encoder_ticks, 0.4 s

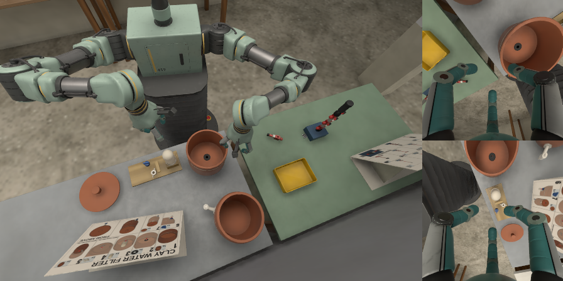R joints 119 27 -92 106 -95 106 -97, 421 -61 375, 0 11 -99, 80 -60 -6, 51, tips 0 -37 147, 28 16 147, -28 16 147. L joints 101 46 -85 107 -123 124 -64, 471 232 280, 1 1 -100, 13 -99 -1, 63, tips 0 40 147, 34 -20 147, -34 -20 146. Torso joints 330. Base. Camera 746 76 1008, -38 7 -92, 13 99 3
3404,2353,1003,3249,970,3256,940,51,0,-37,147,28,16,147,-28,16,147,3192,2568,1078,3265,643,3462,1322,63,0,40,147,34,-20,147,-34,-20,146,330,0,0,2048

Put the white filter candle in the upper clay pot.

3461,2443,979,3271,980,3324,875,44,0,-30,147,26,15,147,-26,15,147,3164,2391,1082,3268,664,3410,1182,64,0,39,147,34,-20,147,-34,-20,146,331,0,0,2048
